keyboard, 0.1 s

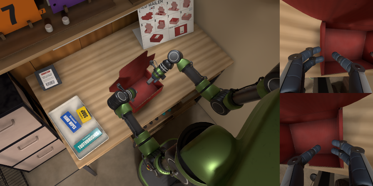R 166 1183 631, -23 97 1, 72 17 67, 27, tips 0 -23 145, 12 22 146, -12 19 145. L 25 1179 509, 2 97 25, 76 -17 62, 23, tips 0 23 145, 12 -22 146, -12 -13 141. Base. Camera 2094, 7 90 42, 100 -8 0

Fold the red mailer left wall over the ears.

R> f1 s1 z2 L> z6 middle 0 -2 0
